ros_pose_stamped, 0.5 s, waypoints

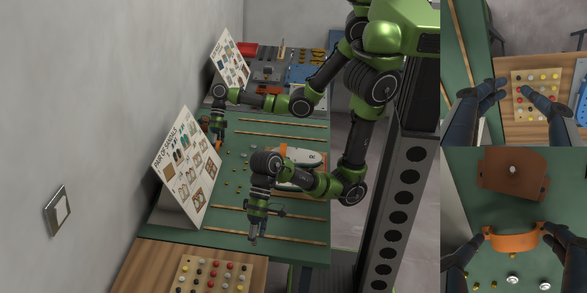R 609 -179 27, 0 0 -100, -4 -100 0, 98, tips 0 -58 145, 12 57 147, -12 57 147. L 358 460 152, 0 0 -100, 16 99 0, 22, tips 0 20 145, 12 -19 147, -12 -19 147. Base. Camera 270 1446 1139, 16 -81 -56, -98 -19 0
right_pose: {position: {x: 0.6095, y: -0.1787, z: 0.0266}, orientation: {x: -1.000, y: 0.021, z: 0.001, w: 0.002}}
right_gripper: {position: 0.0976}
right_thumb: {thumb_x: 0.0000, thumb_y: -0.0579, thumb_z: 0.1452}
right_index: {index_x: 0.0115, index_y: 0.0568, index_z: 0.1466}
right_middle: {middle_x: -0.0115, middle_y: 0.0567, middle_z: 0.1466}
left_pose: {position: {x: 0.3583, y: 0.4602, z: 0.1519}, orientation: {x: -0.081, y: -0.997, z: -0.001, w: 0.001}}
left_gripper: {position: 0.0217}
left_thumb: {thumb_x: 0.0000, thumb_y: 0.0198, thumb_z: 0.1455}
left_index: {index_x: 0.0115, index_y: -0.0190, index_z: 0.1469}
left_middle: {middle_x: -0.0115, middle_y: -0.0190, middle_z: 0.1466}
base: {forward: 0.0000, left: 0.0000, turn_left: 0.000}

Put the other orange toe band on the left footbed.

right_gripper: {position: 0.0758}
right_thumb: {thumb_x: 0.0000, thumb_y: -0.0450, thumb_z: 0.1452}
right_index: {index_x: 0.0115, index_y: 0.0462, index_z: 0.1466}
right_middle: {middle_x: -0.0115, middle_y: 0.0462, middle_z: 0.1465}
left_pose: {position: {x: 0.3583, y: 0.4603, z: 0.1519}, orientation: {x: -0.081, y: -0.997, z: -0.001, w: 0.001}}
left_gripper: {position: 0.0220}
left_thumb: {thumb_x: 0.0000, thumb_y: 0.0201, thumb_z: 0.1455}
left_index: {index_x: 0.0115, index_y: -0.0189, index_z: 0.1469}
left_middle: {middle_x: -0.0115, middle_y: -0.0191, middle_z: 0.1471}
base: {forward: 0.0002, left: -0.0001, turn_left: 0.000}
